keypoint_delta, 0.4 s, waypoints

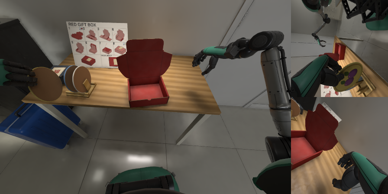R 272 290 423, -9 99 15, -46 -17 87, 47, tips 15 16 124, 21 78 125, 4 77 125, -12 78 121, -28 80 109. L -428 268 287, 11 76 64, -98 -2 18, 0, tips 17 -41 124, 22 -56 126, 5 -53 125, -12 -48 121, -27 -50 110. Base. Camera 1246, 2 77 63, 100 -2 0

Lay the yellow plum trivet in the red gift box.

R500501501503500496499498503t500500500i500500500r500500500l500500500 L592497515514508489514503493t502462477i497528486m500511494r501505498l500499500 B500500500
